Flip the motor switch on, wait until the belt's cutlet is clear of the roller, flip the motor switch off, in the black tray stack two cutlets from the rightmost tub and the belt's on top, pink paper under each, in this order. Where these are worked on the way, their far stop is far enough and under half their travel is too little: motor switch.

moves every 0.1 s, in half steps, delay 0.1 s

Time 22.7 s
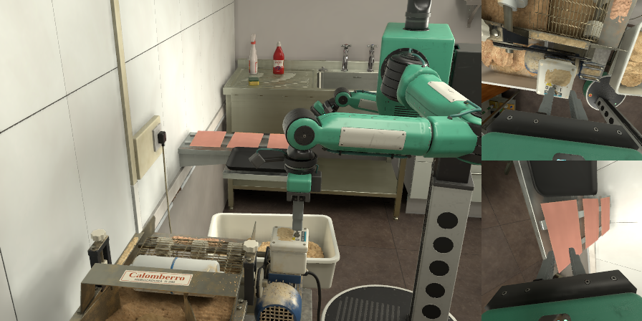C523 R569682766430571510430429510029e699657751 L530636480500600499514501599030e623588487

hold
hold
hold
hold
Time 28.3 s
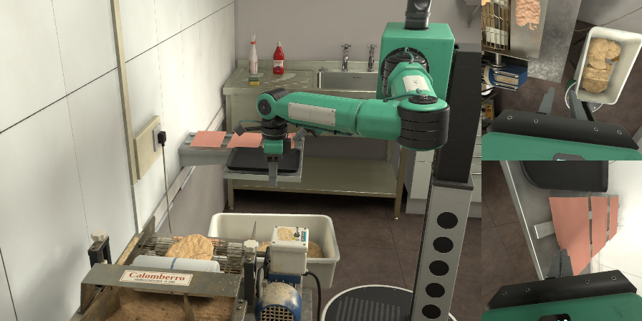C523 R558695767430571509429430509001e688662750 L520644548500600500509500600030e594581488

R502454500 L463572570500498500500
R502434500 L463572570
R502416500 L463572570
R502406502e486484537 L465572570500498502500
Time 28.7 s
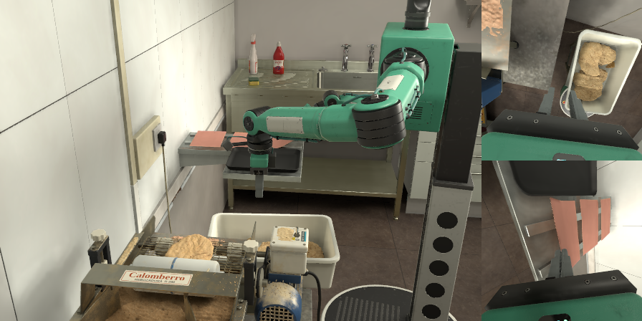C523 R558684767430571509429430509001e688661753 L512661564501600500508500600030e574582495

R502402500e482482543 L465572570e414518552
R502404500e476482543 L463572568502498502500e417518556
R502414500 L463572568
R502424500 L467574567
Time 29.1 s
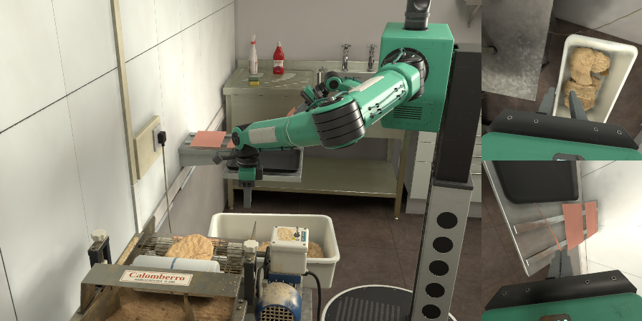C523 R558663767430571509430430509001e684658761 L504677579500600500506500600030e555586506

R502446500 L473578563500498500500
R502466500 L479586559500498500540
R502484500 L488592551500498502540
L496594544500498502540e461546560
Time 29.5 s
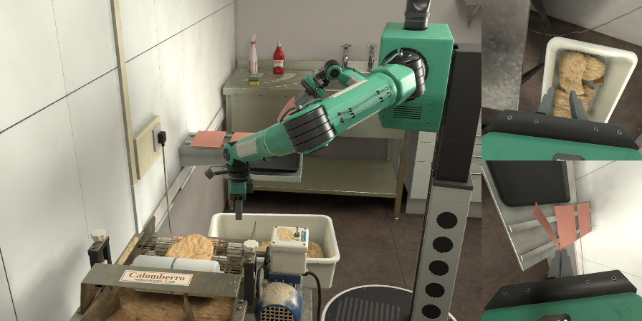C523 R558653767430571509430430509001e680655767 L498696593501600500505500600042e541595520

L502590536500500502540e470544555
L507580532502500502538e478544547
L505558522
L503536512
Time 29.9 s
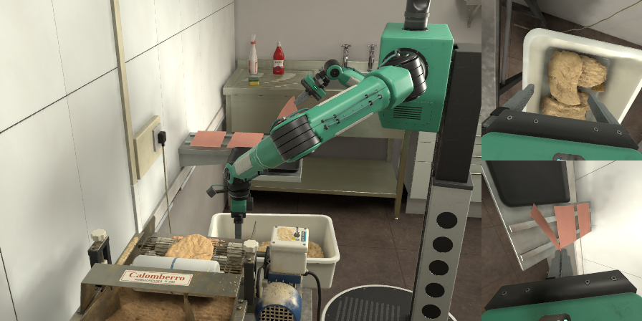C523 R558653767430571509429430509001e679655767 L498715600500600500504500600109e534605532

L504514504
L502502500
hold
hold
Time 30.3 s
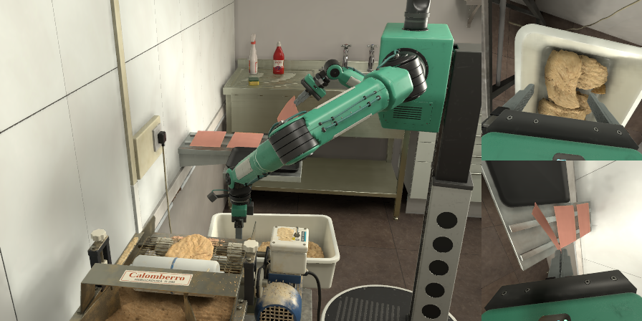C523 R558653767430571509430430509001e679655767 L498718601500600500504500600109e533608534

hold
hold
R502498498
L500498498
R502498498
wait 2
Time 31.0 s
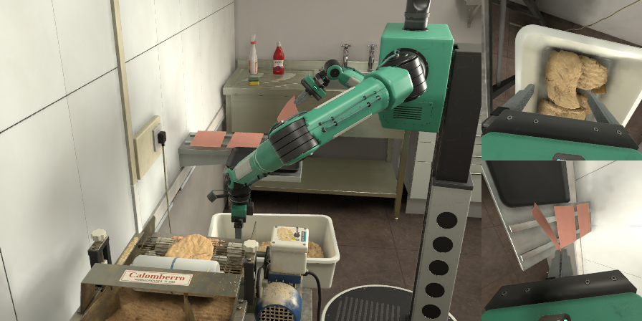C523 R558653767430571509430430509001e679655767 L498718601500600500504500600109e533608534

R498498496500496502500 L504512500502500500500
R494498490500490502500 L506528500506500500500
R487500483500482502500 L508552500514500499500
R479500475498474502500 L508572500520502499500
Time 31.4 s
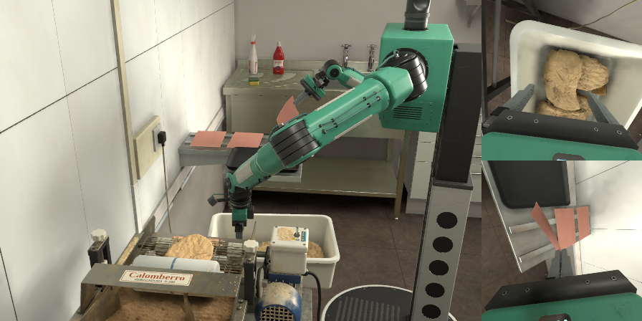C523 R557653765429571505430429505001e679655767 L499723601500600504504496600109e534610535

R473500471498468502500 L510576498518502499500
R471500469500464504500 L506564498514500499500
R473500467500464504500 L504552500510500500500
R473502467498464502500 L504544500
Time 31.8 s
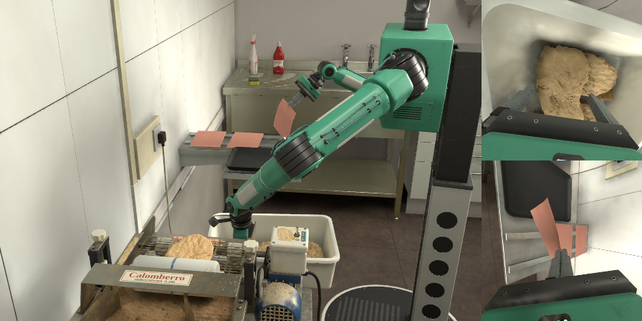C523 R551653759429569487432428488001e675652772 L500738601502599516505484599109e537619536

R473502467498464502500 L502534498
R473500467498464504500 L502526500500500500470
R473500467498464504500 L502514502
R475500467500464504500 L502502504
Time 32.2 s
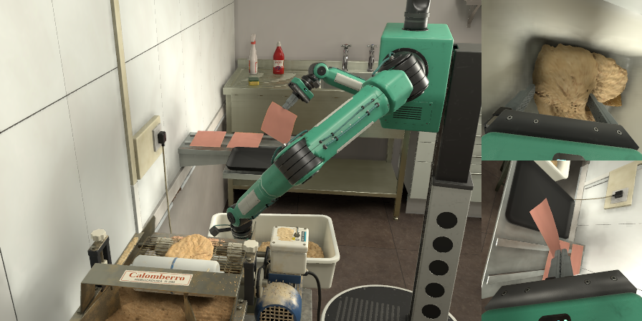C523 R544654752434567467439426472001e668650776 L500746602501599517505483598095e537624539

R475500467500464502500 L504496506e494496508
R475500467498464502500 L504492508500500500490
R475502467498464502500 L502484508
R476504465498464504500 L502476510502500500490
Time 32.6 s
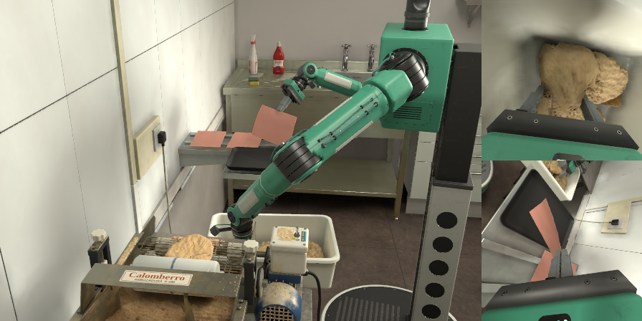C523 R538655744444566450450425457001e658649778 L500745603501599516505484599072e537623540

R476504463498464504500 L502468508502500502490
R478504461496464504500 L504462506500502502490
R476506455496464504500 L504450506500502500490
R476510451496464504500 L502438508500500500490
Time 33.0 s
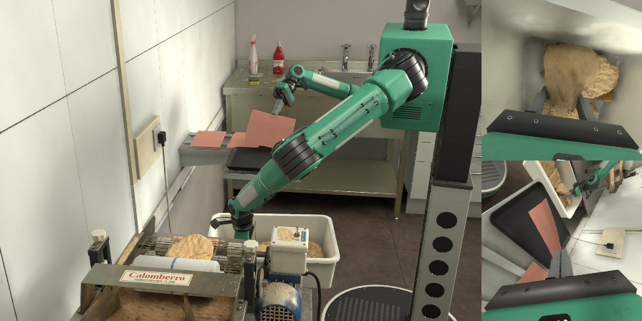C523 R532656736459563434465422447001e645650777 L501739604501599516506483598054e536620538

R474514445494464504500 L502420506496500500490
R475518437492466504500 L502402506496502500493
R473524427490468506500 L504394506496502500500e495448478
R475528425488470505500 L506392510494502500490e493446484
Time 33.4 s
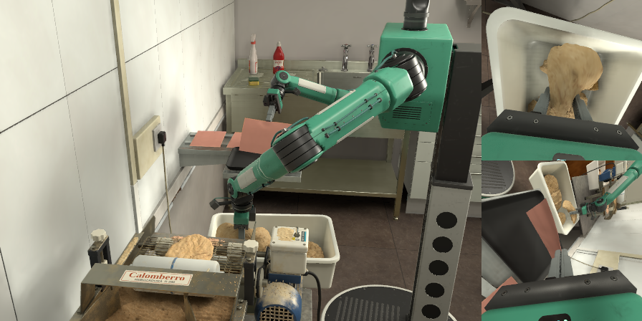C523 R526660723476558422482419445001e631652771 L500721606501599514506486599041e536612532

R484538457490476504500 L509396520494502500490e490454494
R494542492494484502500 L511408529494502500507e490462498
R502526508 L509444522
hold
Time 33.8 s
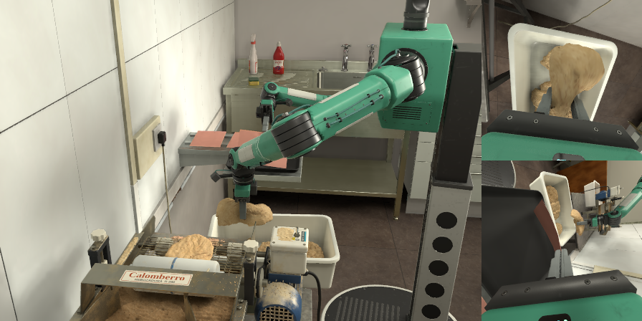C523 R523668715488552416492415448001e621655764 L502701610501599510508490599043e535601529

R502498500
hold
R502498500
hold
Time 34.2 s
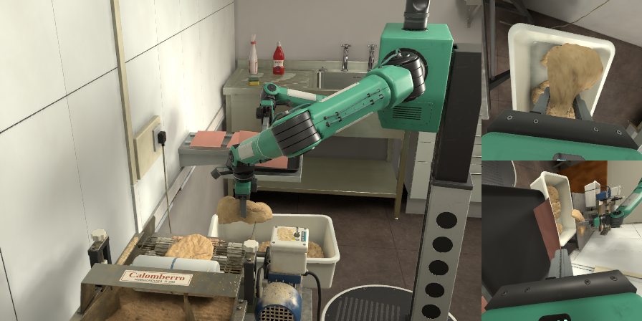C523 R523668715488553416492415448001e621655764 L502700610501599510508490599043e535601529

hold
R504498500
hold
hold
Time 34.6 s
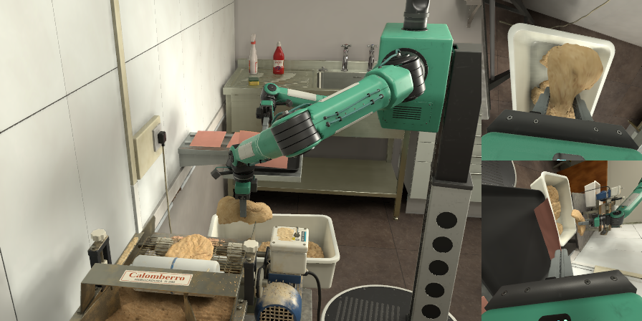C523 R523668716488553416492415448001e621655764 L502700610501599510508490599043e534601529

R508544536504500500500 L525438565496502502500
R513584571508500500500 L546386626492506502500
R513582569510500498500 L546386632492506502500e444468586
R510560546512500499500 L539420604494504502500
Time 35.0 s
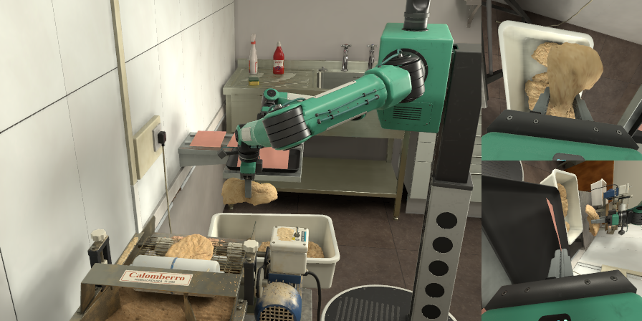C523 R524680724488556418492417445001e623655765 L508686627500600506510494599042e530598536

R507548526514500499500 L532438584496502502500
R505544518516500499500 L531440577496502500500
R505536516514500499500 L529442573496502500500
R503526514512500499519 L525450565496502500500
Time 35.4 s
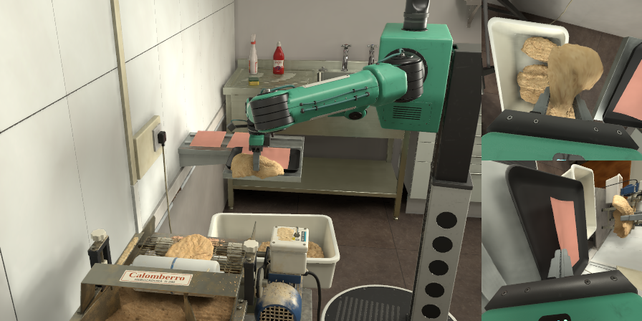C523 R525691731489564424491423437001e624655766 L514672645500600502512498599042e521594552

R504512508 L520462549
L513476529498502500500
L508488510e495494516
Le498494508
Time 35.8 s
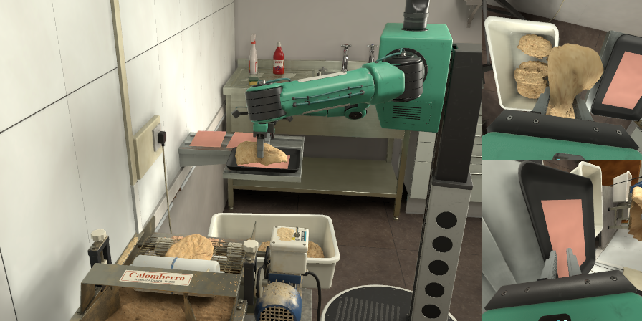C523 R525694732490567426491426434020e624655767 L518666655500600500514500599042e518591563

hold
hold
hold
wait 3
R500498496
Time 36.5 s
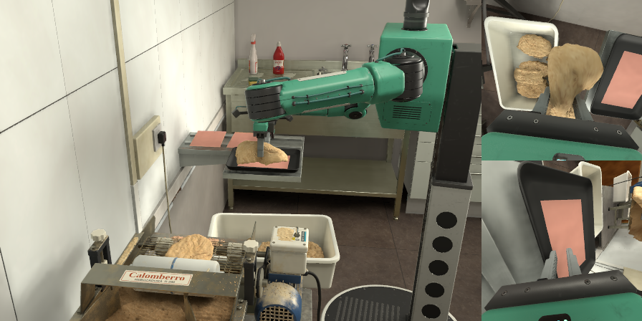C523 R525693732490567426491426434020e624654767 L518666655500600500514500599042e517590564

L502498496
hold
L502496498
hold
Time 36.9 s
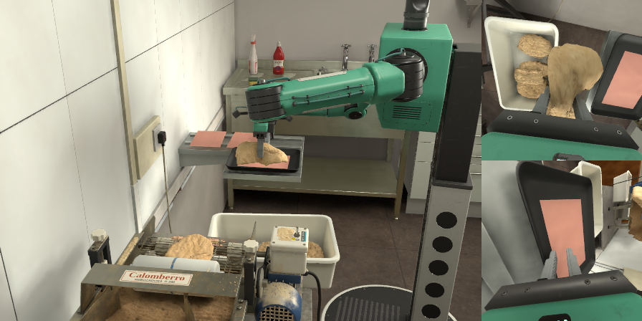C523 R525693732490567426491426434020e624654767 L518666655500600500514500599042e518590563

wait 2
R504490508500500500510 L504496510
R505480520 L503498524500502500500
R506470536500508500500 L504498548500506500500
R508464546500516500500 L507498570500508500500
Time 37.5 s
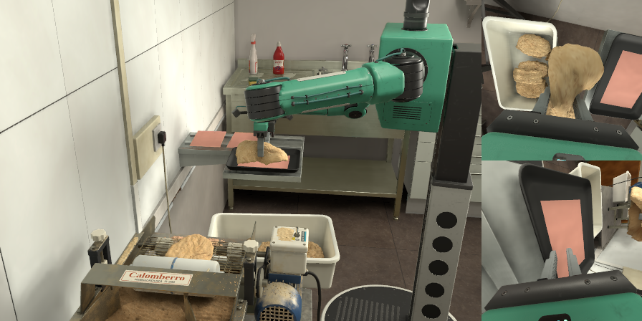C523 R525692734490567426491426434020e624654768 L518666657500600500514500599042e517591566

R508468542500524500500 L508500588500510500500
R504472534500532500500 L508500596500510500500
R503478524500534500500 L508500598502510500500e499508602
R501480520502536498500 L508500596502512502500e503502600
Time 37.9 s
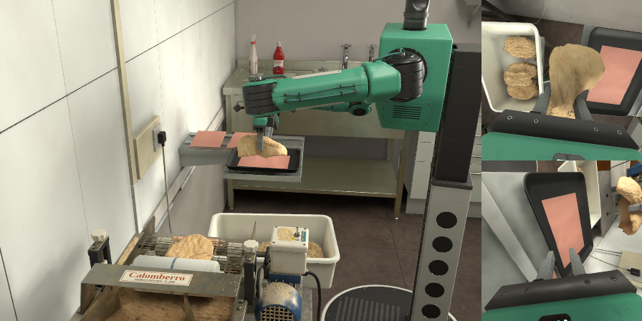C523 R526685743477567429479426437030e632652772 L519667676500600499521500598042e515593584

R501482518502536498500 L508500596502512502500
R501480520500536500500 L508502598502512500500
R503482520500536500500 L508512594500510500500
R503484520500536500500 L506526582500510500500
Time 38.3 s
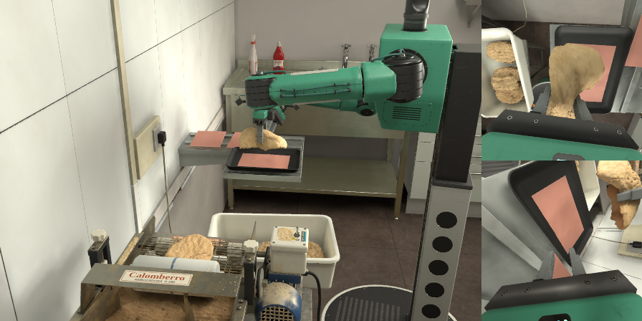C523 R526681748460568439461427444030e641653774 L520668698500600500530500595042e517594606

R501486518500534500500 L504548550
R499486520502534500500 L501566516502502502500
R499488520502536500500 L500572496
R501490520502536498500 L500564494
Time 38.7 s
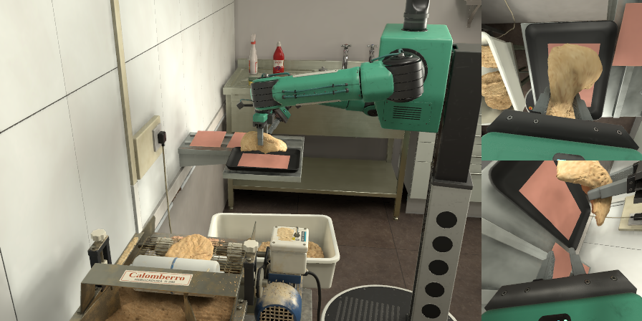C523 R526679754445568452448427456030e648654774 L521679710500600500534500594042e522601619

R501492522500536498500 L500552496
R499494524500536500500 L502540498
R499498522502536500500 L502530498
R499500522502536500500 L502522498
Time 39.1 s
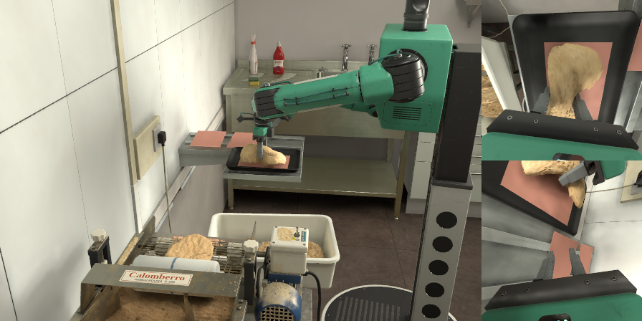C523 R526678759435569469437428472030e653655773 L521691710500600500534500594042e524608620

R499500524502536500500 L504510502
R497502524500534498500 L508506508500500500515
R497506524500534498500 L507504514
R497510524502536500500 L507502514500500500520
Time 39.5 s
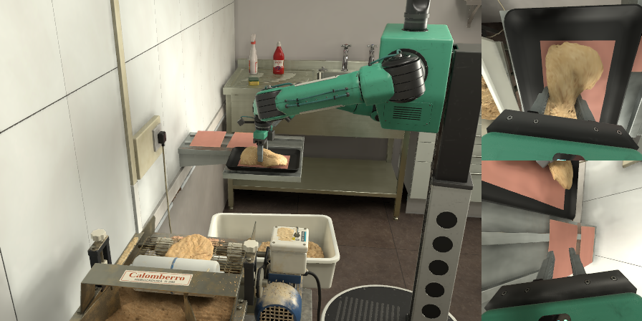C523 R525678765430570488431429489030e655659769 L521694711500600500534500594058e525610622

R497510520502534500500 L509498512
R497506516502528498500 L508498510502500500518
R497502512502520500500 L506496510
R500502508500512500500 L504498508500500500514
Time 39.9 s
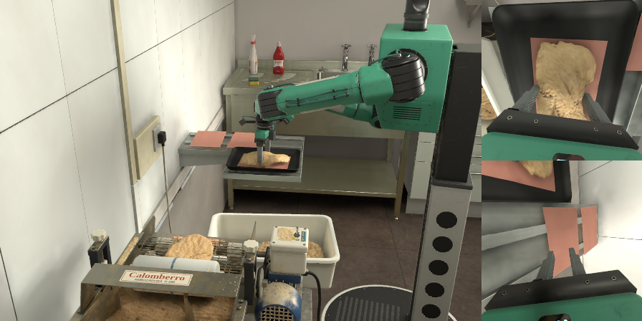C523 R524681770430571506430429506030e653664761 L523695715500600500534500594096e527610626

R502502502500506500500 L504498504
hold
hold
hold
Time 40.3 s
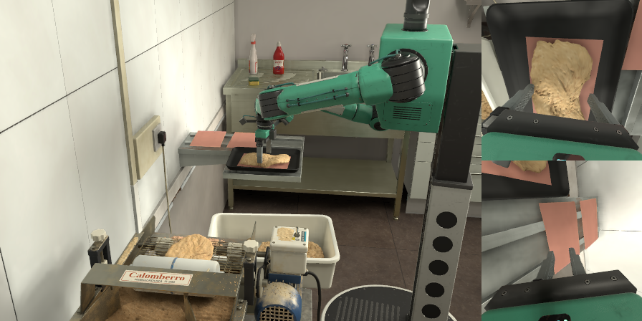C523 R524681771430571510430429510030e652666759 L523695716500600500534500594110e528611627

hold
hold
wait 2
R498506498 L500484498502504500500
R494518498500502500500 L500466496502508500500
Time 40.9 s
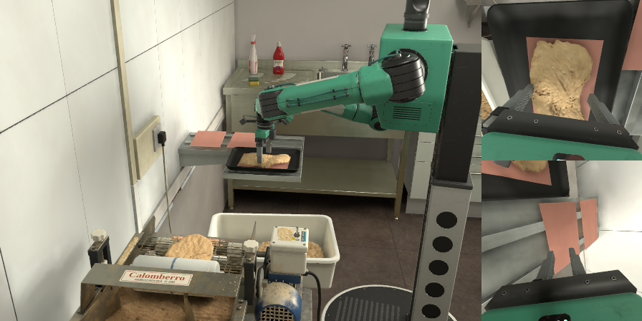C523 R524681771430571510430429510030e652666759 L523695716500600500534500594110e528611627

R488532497500504500500 L502438492500516500500
R484542497500504500500e485504483 L507422482500524500500
R486540497 L512432451500528500500
R492532498 L520456417500532500500
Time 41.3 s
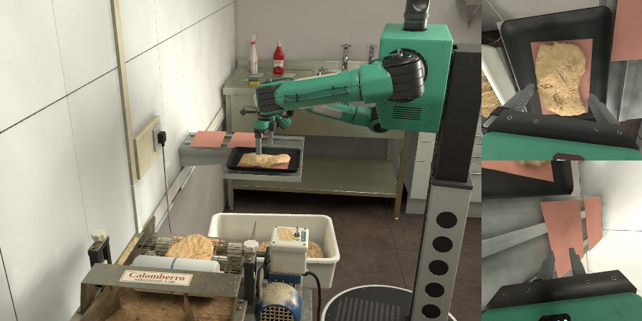C523 R521688771430571511430429512030e651667757 L523683715500600501545500589110e524604624

R494526496 L525482395498532500500
R492520498 L525496387498530498500
R486510501 L525504387500528498500
R482502503 L525504389500528500500
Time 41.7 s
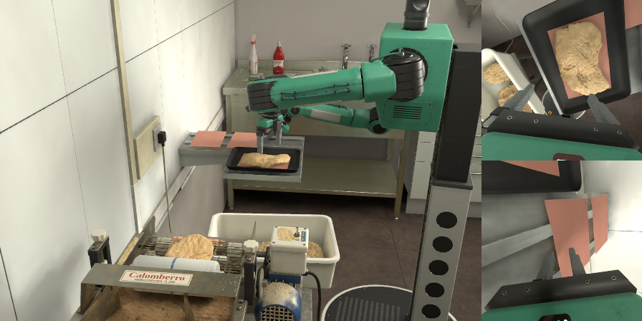C523 R519695771430571511430429512030e649668755 L528678694500600500565500576110e518598604

R482498501 L525504389498528500500
R484496501500502500470 L527504389498528498500
R492496500 L525508389498528500500e502488408
R498498498 L523512387498528500500e506484404
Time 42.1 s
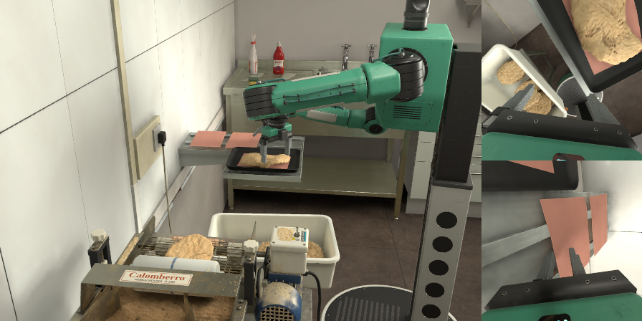C523 R515695772430571512430429512025e645668754 L533679671500600501579500561110e516596582

L519518389500528500500
L515526393500528500490
L511538396498530498500
R502496498 L507546398498530498500
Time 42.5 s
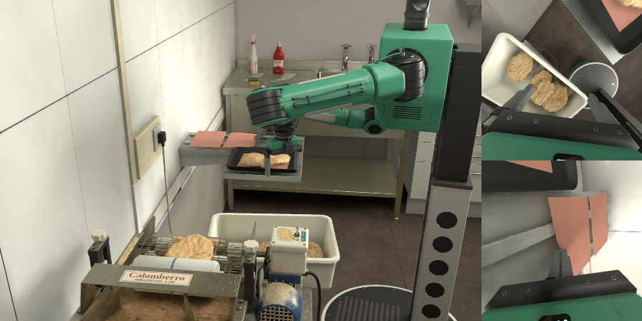C523 R515695772430571512430429512001e644668754 L537683647500600501591500542106e519595561

R502488498 L500554404500528500500e529504425
R502474500 L496562408500528500500e529504435
R502452500 L492566412498530500500
R500434500 L490570415498528500500
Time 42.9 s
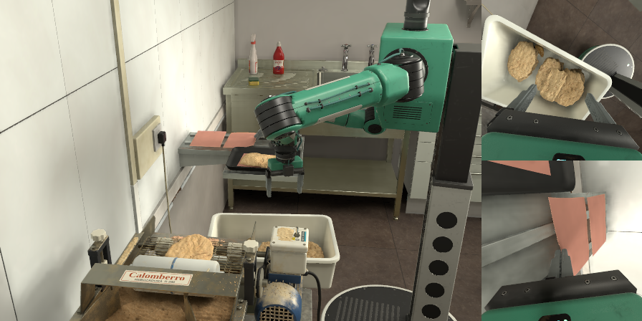C523 R515693772431571512430429512001e644667755 L537695626501600501598499521100e525596544

R500416500e483482525 L492566422500526500500
R502404500 L491560430500522502500e528518459
R502400500 L494542448500516502500e526520467
R502404498 L497524468500510500500e519516477
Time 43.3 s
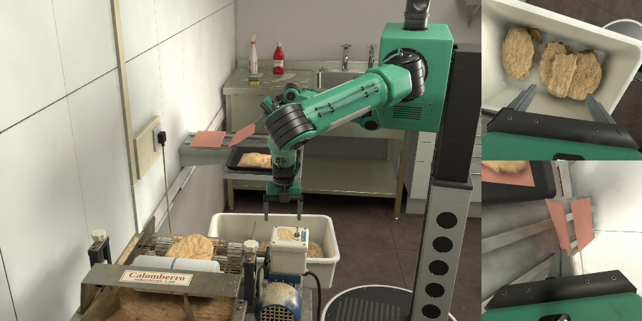C523 R515676772430571512430429512001e641664759 L534709609500600500600500501100e532599533

R502412500 L499510486500506500500
R502424500
R502446500
R502468500
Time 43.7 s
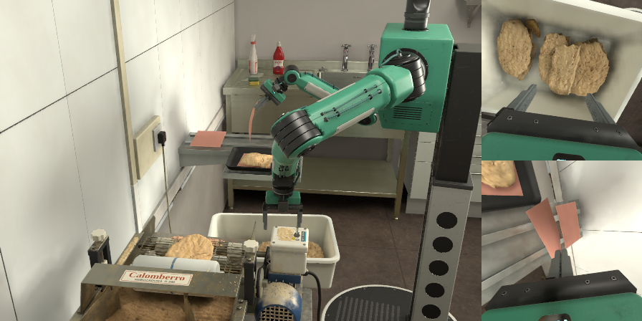C523 R515657772430571512430429512001e636660764 L534713604501600500600499496100e534601530

R502484500
hold
hold
hold
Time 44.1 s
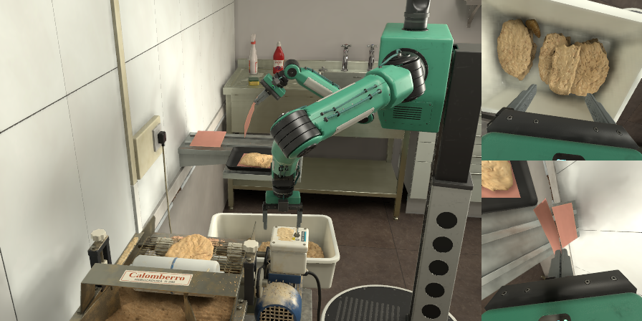C523 R515653772431571512430430512001e634659765 L534713604500600500600500496100e534601530

hold
hold
L504498502
R502500500 L504498504
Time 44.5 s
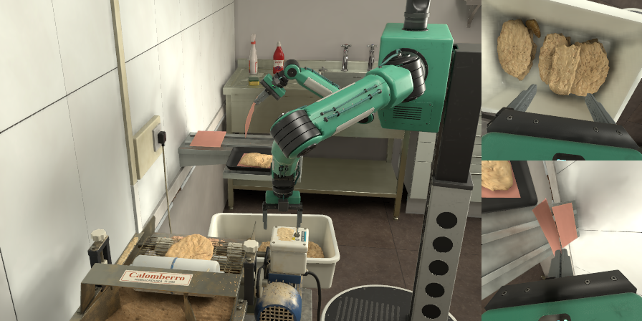C523 R515653772431571512430429512001e634659765 L534713604500600500600500496100e534601530

hold
hold
hold
R502496496500494500500 L500512498500500496500
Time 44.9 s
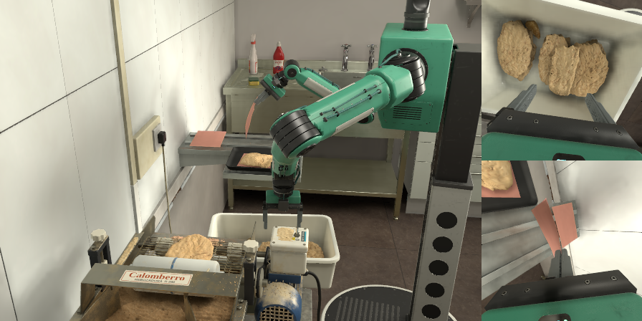C523 R515653772431571512430429512001e634659765 L534713605500600500600500496100e534601530

R504496490500490502500 L500528498498500492500
R505498482500482502500 L498554500499500486500
R507500474500474502500 L496574502499500480500
R507498468500466502500 L496574500499500480500
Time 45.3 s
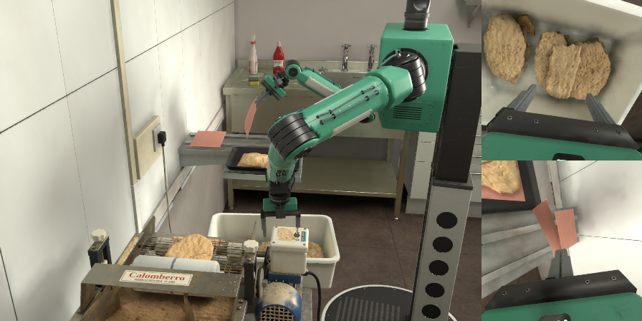C523 R515653769429570505430429505001e635659766 L533722605509600499600491496100e533605534

R508498464498464504500 L498564500499500484500
R510498462498462504500 L502554500e492530534
R512498462498462502500 L506544498500500498500
R512498462500464502500 L506534498
